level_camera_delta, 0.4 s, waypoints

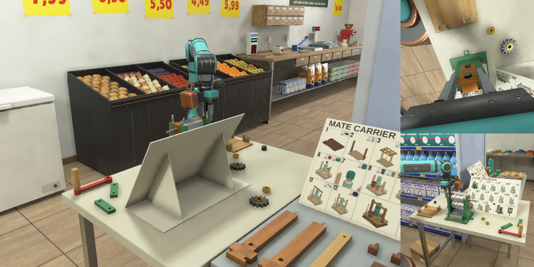R 20 399 1430, 0 100 0, 73 0 -68, 45. Base. Camera 1401, 0 31 95, 100 0 0

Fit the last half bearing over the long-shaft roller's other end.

R500504500500500500490 B500500500
